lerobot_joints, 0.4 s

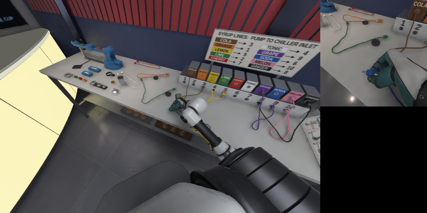R joints -8 35 125 22 -65 68, 448 -302 51, 28 47 -83, 82 -57 -4, 3, tips 15 32 124, 16 57 126, 7 44 64, -10 41 57, -22 41 51. Torso joints 353. Base. Head -25 48. Camera 77 -38 600, 58 -28 -76, -42 -91 1
{"j1.pos": -8.0, "j2.pos": 34.7, "j3.pos": 125.4, "j4.pos": 22.4, "j5.pos": -65.0, "j6.pos": 67.8, "grip.pos": 4, "thumb_x.pos": 15.2, "thumb_y.pos": 32.1, "thumb_z.pos": 124.3, "index_x.pos": 16.4, "index_y.pos": 56.5, "index_z.pos": 125.8, "middle_x.pos": 6.6, "middle_y.pos": 44.4, "middle_z.pos": 63.9, "ring_x.pos": -9.7, "ring_y.pos": 41.3, "ring_z.pos": 56.7, "little_x.pos": -21.7, "little_y.pos": 41.4, "little_z.pos": 51.4, "t1.pos": 352.7, "forward.pos": 0.0, "left.pos": 0.0, "turn_left.pos": 0.0, "pan.pos": -25.0, "tilt.pos": 48.0}

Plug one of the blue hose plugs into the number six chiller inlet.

{"j1.pos": -5.8, "j2.pos": 38.5, "j3.pos": 130.2, "j4.pos": 14.5, "j5.pos": -74.0, "j6.pos": 102.8, "grip.pos": 0, "thumb_x.pos": 19.3, "thumb_y.pos": 56.7, "thumb_z.pos": 114.2, "index_x.pos": 21.0, "index_y.pos": 32.0, "index_z.pos": 113.9, "middle_x.pos": 6.6, "middle_y.pos": 44.7, "middle_z.pos": 63.1, "ring_x.pos": -10.3, "ring_y.pos": 42.5, "ring_z.pos": 55.7, "little_x.pos": -21.3, "little_y.pos": 41.2, "little_z.pos": 51.5, "t1.pos": 352.7, "forward.pos": 0.1, "left.pos": 0.1, "turn_left.pos": 0.0, "pan.pos": -25.0, "tilt.pos": 48.0}
